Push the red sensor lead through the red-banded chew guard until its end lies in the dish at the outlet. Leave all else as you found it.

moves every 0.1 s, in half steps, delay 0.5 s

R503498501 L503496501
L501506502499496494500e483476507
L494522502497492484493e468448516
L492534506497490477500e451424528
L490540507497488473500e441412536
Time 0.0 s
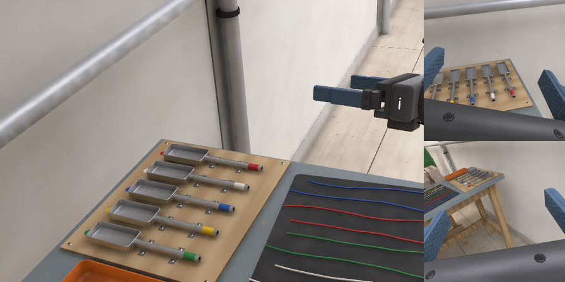C531 R622597613414507449449504586110e780583699 L535596444419507558558529576110e672550338

L490542507496486471486e439418539
L492544506496484471500e435420545
L492546506495484472485e431424547
L491546504494486470500e427428553
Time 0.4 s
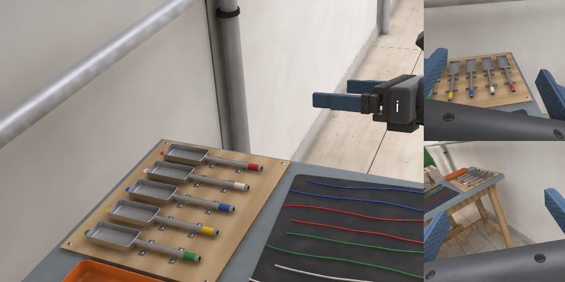C531 R622597613414507449449504586110e780583699 L534601445418517554557524579103e667540341

L491546504495486472485e427436553
L493548505496484469500e424442556
L496548506496484469485e425448558
L496546506495486472500e426452562
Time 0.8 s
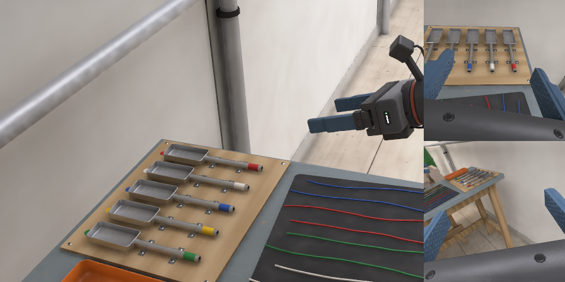C531 R622597613414507449449505586110e780582699 L531612446418537544552515584074e654523350

L495546504495486472486e424456567
L496546502494484470500e423458570
L497548503494484470500e421460575
L499548503495484472500e422464581
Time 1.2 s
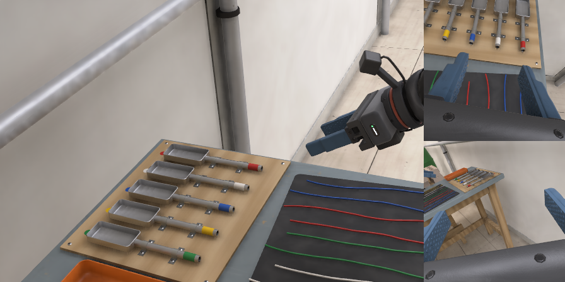C531 R622597613414507449449505586110e780582699 L529622447423554534545507589049e643514358

L499540503496488476500e430466580
L501528502496490480500e441468575
L503516501497494488500e458478555
L504506500499496494500e475490533
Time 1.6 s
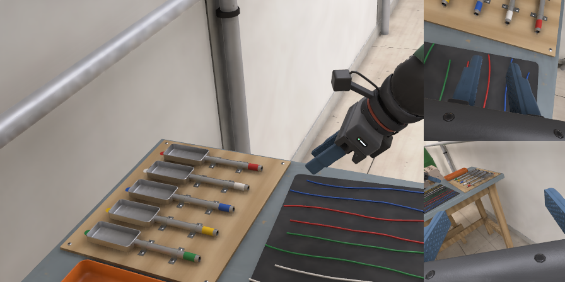C531 R622597613414507449449504586110e781582699 L527633448434572523536502593030e628504371

hold
R504496498
hold
hold
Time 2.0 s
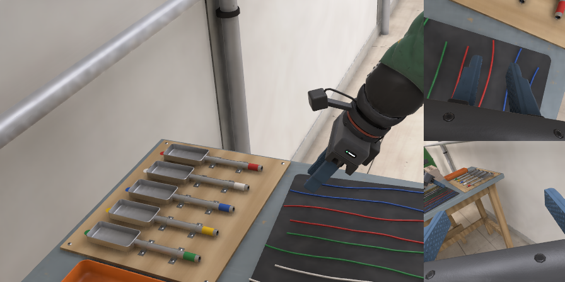C531 R622597613414507449449505586110e781582699 L526642449446583515527500596030e613496389

hold
L504494498
hold
L504494500
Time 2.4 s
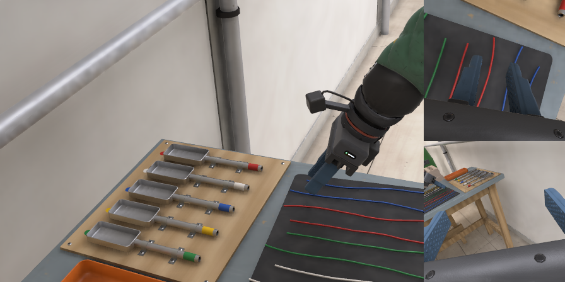C531 R622597613414507449449504586110e781582699 L527642449447583515526500596030e613495390

hold
hold
L499510503500502500484
L495524504500504500500
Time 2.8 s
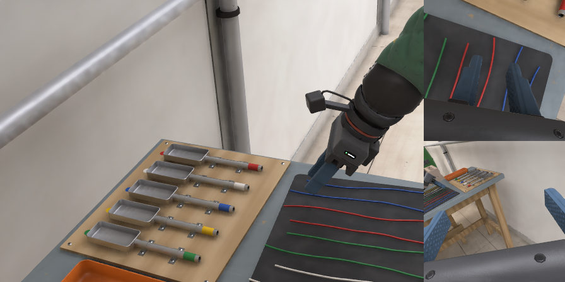C531 R622597613414507449449505586110e781582699 L527642449447583515526500596030e613495390

L494534502500506500500
L494538502498506501500
L498530501498504501500
L503520501
L503512501
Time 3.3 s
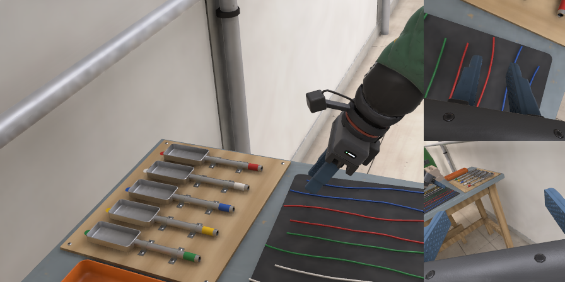C531 R622597613414507449449504586110e781582699 L526644450447583515527500596030e611498389

L503508501
L503504501
hold
L502498499
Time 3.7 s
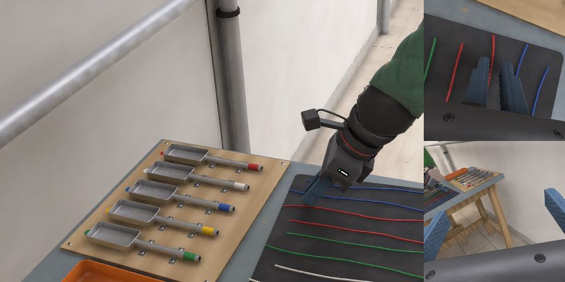C531 R622597613414507449449504586110e781582699 L525651450448584517531500595014e607505386

hold
hold
L502500499
hold
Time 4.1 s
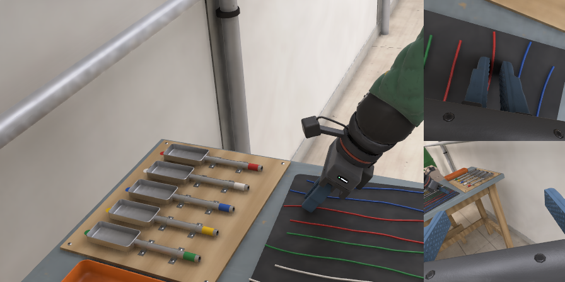C531 R622597613414507449449504586110e781582699 L525654450448583517531500595014e606507385

L502502499
hold
hold
L502500499
L502498499500500500486
L502496499
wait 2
L503494501
L503482501
L502466504e505474517
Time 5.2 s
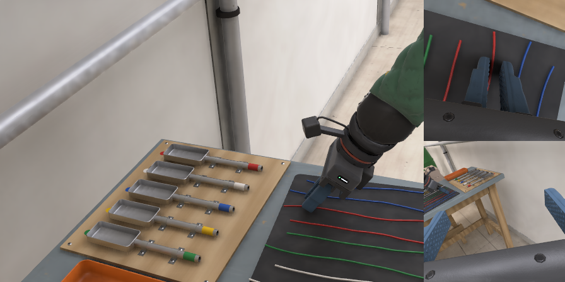C531 R622597613414507449449505586110e781582699 L525654450447583517531500595004e606507385

L502448514501506502500e510456533
L501438528501512502500e509444551
L497450549500514500500e491454556
L493470570500516500500e473478553
L491504571500518500500e453512533
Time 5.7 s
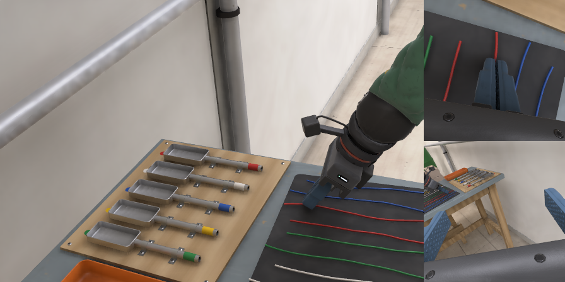C531 R622597613414507449449504586110e781582699 L525652450448583517531500595001e607505386

L492528562503516501500e445538513
L490538543503512501500e445550499
L489538526501508502500
L489524515501504502500
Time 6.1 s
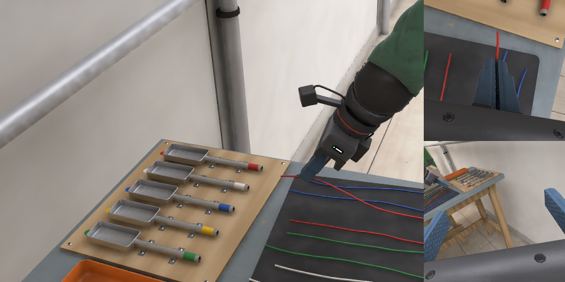C531 R622597613414507449449504586110e781582699 L524641459449583521539500592001e608494396

L489512511
L494502507
L499498503
hold
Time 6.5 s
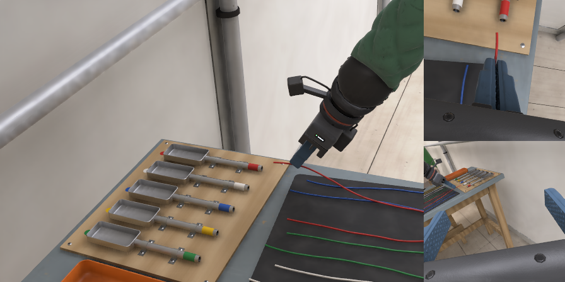C531 R622597613414507449449505586110e781582699 L522648471451583527549500587001e598503396

hold
L498500501
L495502504
L493502505
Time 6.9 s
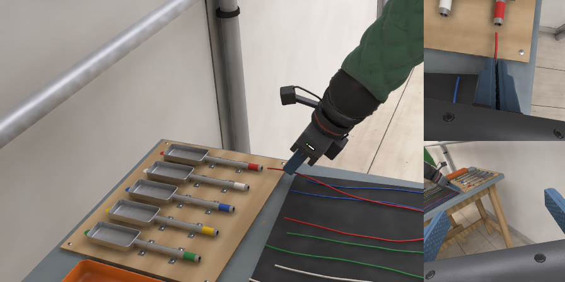C531 R622597613414507449449505586110e781582699 L519651473451583528550500587001e595506396

L493498503
L491496504
L490496507
L484496509
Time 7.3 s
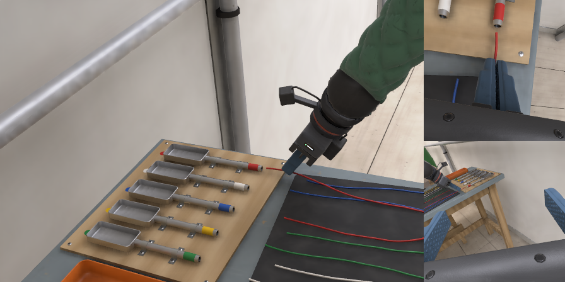C531 R622597613414507449449504586110e781582699 L519651473451583528550500587001e595506396

L479496511
L477496512
L475494513
L481494510
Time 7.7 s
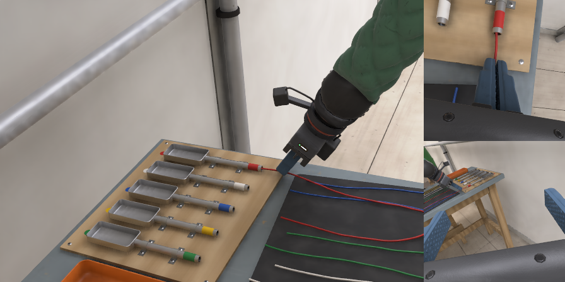C531 R622597613414507449449504586110e781582699 L516652475451583528549500587001e593507399

L488496507500500500516
L495496504
hold
hold
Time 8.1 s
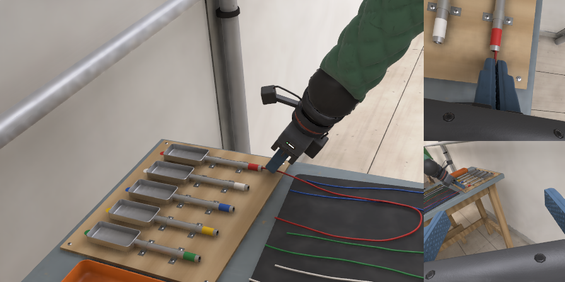C531 R622597613414507449449505586110e781582699 L511651477451583528550500587001e590506402

L503496497
L515492489
L530488483500502500500
L549488472500504500500
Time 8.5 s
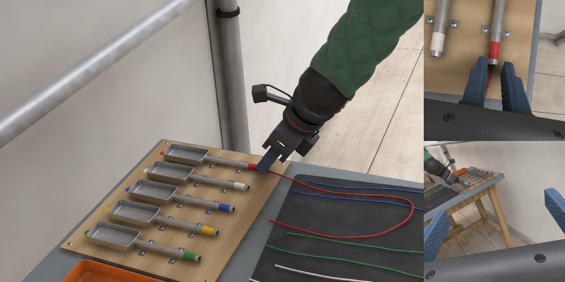C531 R622597613414507449449504586110e781582699 L508651479451583528549500587017e588505406

L560490463499504498500
L560494461499504498500
L551498467
L538500477500502500500e517504480
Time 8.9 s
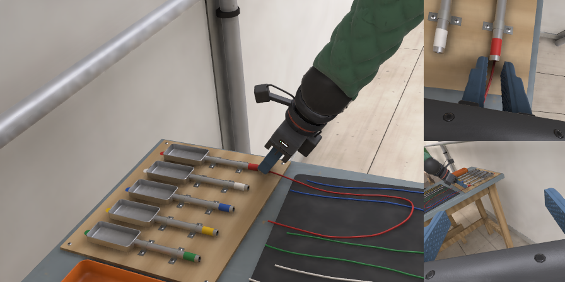C531 R622597613414507449449505586110e781582699 L511650476451583528550500587017e591504404

L526498485e509500492
L514496492497502499500e499498503
Le492498508
L503498501500500500500
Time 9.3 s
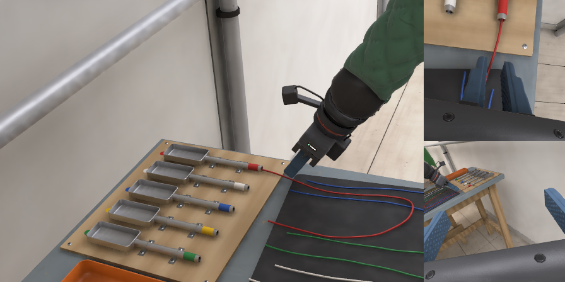C531 R622597613414507449449504586110e781582699 L522649470453583529552500585017e597503397

hold
hold
L490502502500506500500
L481508506500510500500
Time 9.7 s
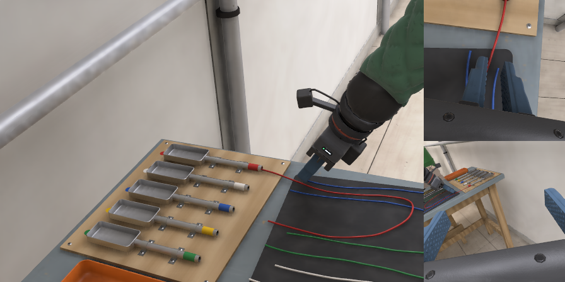C531 R622597613414507449449505586110e781582699 L526650467453584529553500585017e602503392

L483512507
L492512506501502502500
L496506502
hold
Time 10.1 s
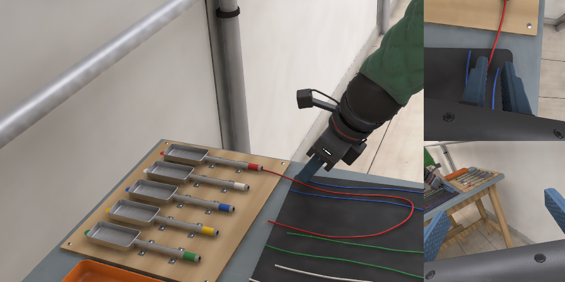C531 R622597613414507449449504586110e781582699 L526650467454583530554500584017e602504392

hold
L503496501500500500483
hold
hold
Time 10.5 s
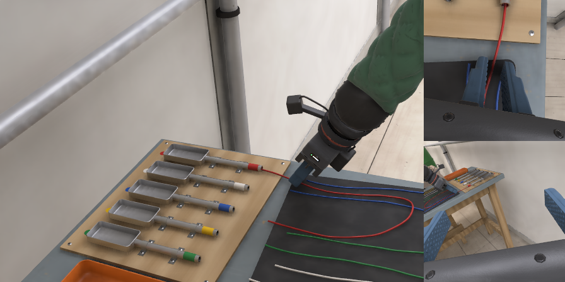C531 R622597613414507449449505586110e781582699 L523653468455583532557500582017e598506393

hold
L502494499
L492490508500498500500
L483488516500494500500
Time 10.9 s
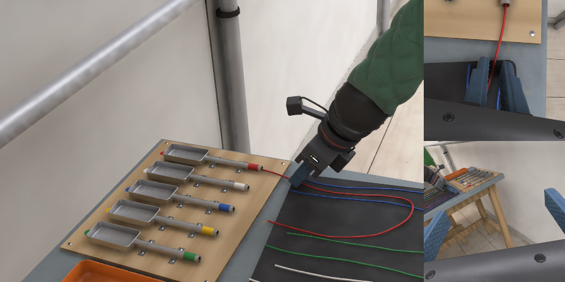C531 R622597613414507449449505586110e781582699 L522653468455583532557500582001e598507392

L472490525500492500500
L464492528501490502500
L464494528501488502500
L465496524501488502500
L472496521501490502500
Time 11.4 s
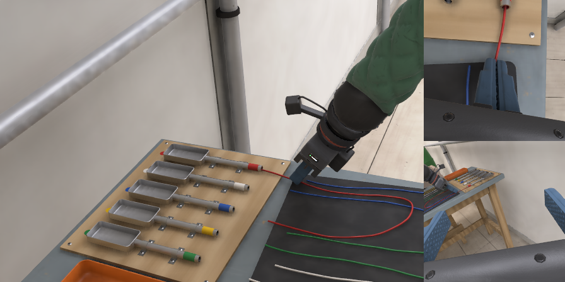C531 R622597613414507449449504586110e781582699 L521652469454583531556500583000e596506395

L482494514500494500517
L492494508500498500500
hold
hold
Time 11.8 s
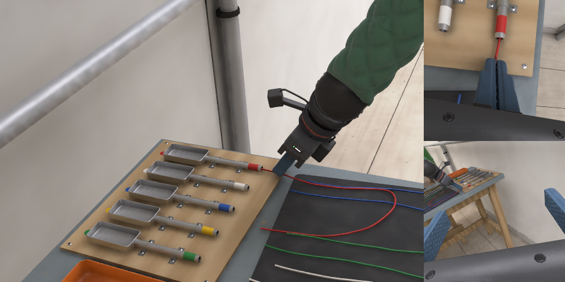C531 R622597613414507449449505586110e781582699 L513652475451583528549500587000e590507402

L504496498
L514490492
L530484485
L551486476
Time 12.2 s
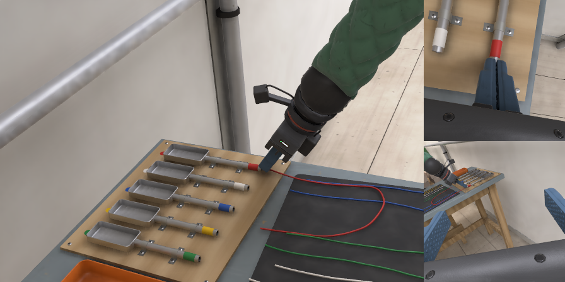C531 R622597613414507449449505586110e781582699 L509652478450583526546500589015e588506405

L565490468499498498500
L563494469
L554496473
L542498480
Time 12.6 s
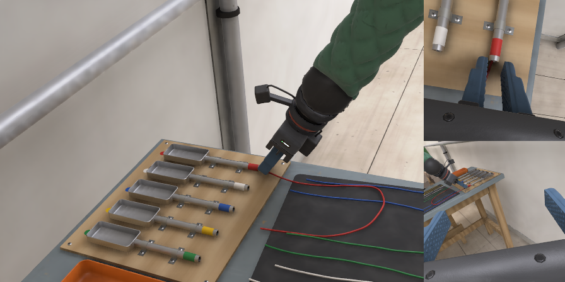C531 R622597613414507449449505586110e781582699 L511651477450583526546500589018e591505403

L527498486
L515498494
hold
hold
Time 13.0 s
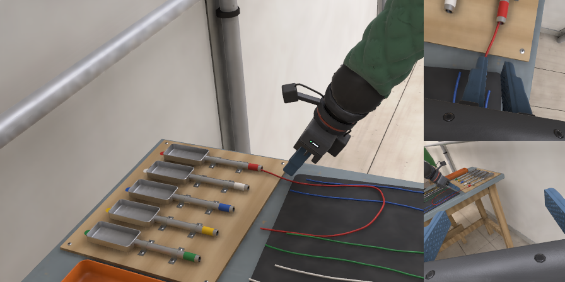C531 R622597613414507449449504586110e781582699 L522649471450583525545500589018e597504396

hold
L492498497500498500500
L481502495500496500500
L477508497500496500500
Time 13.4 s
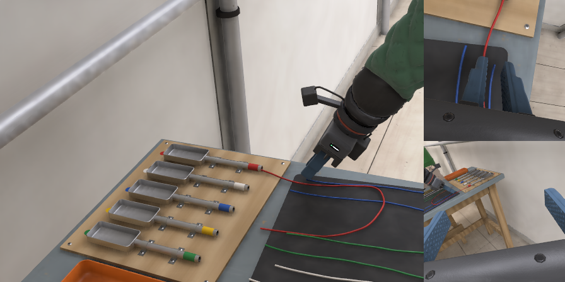C531 R622597613414507449449505586110e781582699 L528650468451583525545500589018e601504392

L479510496500496500500e476522506
L487510499e480524500
L496508500e482518503
L500502500
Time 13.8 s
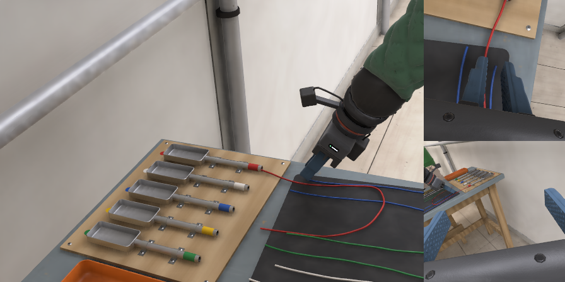C531 R622597613414507449449504586110e781582699 L527650468451583525544500590018e601504392

hold
hold
L502496499499500503483
hold
